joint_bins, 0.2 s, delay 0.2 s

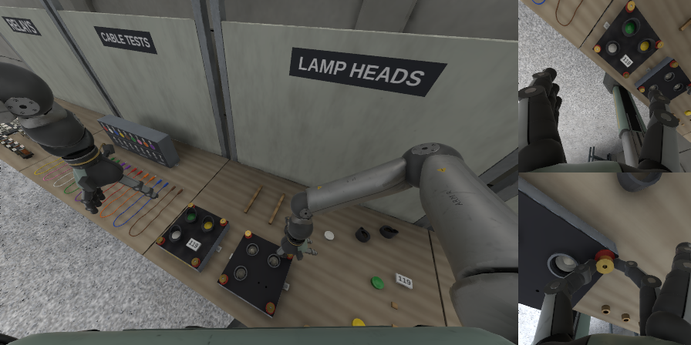R joints 85 26 -124 115 -58 -18 -108, 372 -124 82, -1 0 -100, 22 -98 0, 20, tips 0 -19 145, 23 97 134, 0 18 147, -23 97 134. L joints 149 63 -142 121 -81 22 -122, 425 382 390, -1 0 -100, 17 -98 0, 126, tips 0 76 145, 23 -74 147, 0 -74 147, -23 -74 147. Torso joints 923. Base. Camera 136 1 800, 69 -1 -73, -1 -100 0

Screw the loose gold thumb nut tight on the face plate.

119 132 139 128 119 122 205 9 128 128 128 128 127 128 128 128 128 128 127 128 128 128 128 128 128 128 128 255 128 128 128 128 128 128 128 128 128 128 128 128 128 128 128 128
